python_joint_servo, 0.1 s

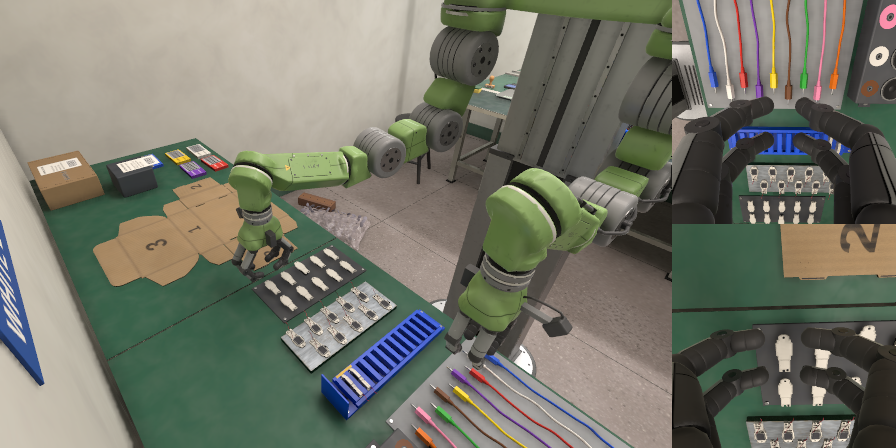R joints 10 17 50 34 136 126 -54, 599 -290 48, 0 0 -100, -100 0 0, 27, tips 18 -22 130, 18 21 130, -18 21 130, -18 -22 131. L joints -3 -12 88 42 105 165 -72, 505 172 163, 0 0 -100, 100 0 0, 18, tips 18 17 147, 18 -17 146, -18 -17 146, -18 17 146. Torso joints 666. Base. Camera 897 277 636, -55 -60 -59, -75 66 2
right.servo_j([0.175, 0.299, 0.875, 0.586, 2.367, 2.193, -0.951])
right.gripper.move(0.027)
right.move_thumb(0.018, -0.022, 0.130)
right.move_index(0.018, 0.021, 0.130)
right.move_middle(-0.018, 0.021, 0.130)
right.move_ring(-0.018, -0.022, 0.131)
left.servo_j([-0.058, -0.208, 1.535, 0.741, 1.830, 2.882, -1.258])
left.gripper.move(0.018)
left.move_thumb(0.018, 0.017, 0.147)
left.move_index(0.018, -0.017, 0.146)
left.move_middle(-0.018, -0.017, 0.146)
left.move_ring(-0.018, 0.017, 0.146)
torso.move(0.666)
base.move(0.000, 0.000, 0.000)

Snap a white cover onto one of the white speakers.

right.servo_j([0.178, 0.300, 0.854, 0.594, 2.389, 2.170, -0.939])
right.move_index(0.018, 0.021, 0.131)
right.move_middle(-0.018, 0.021, 0.131)
right.move_ring(-0.018, -0.021, 0.131)
left.servo_j([-0.058, -0.206, 1.533, 0.740, 1.831, 2.882, -1.258])
left.move_index(0.018, -0.017, 0.147)
left.move_middle(-0.018, -0.017, 0.147)
left.move_ring(-0.018, 0.017, 0.147)
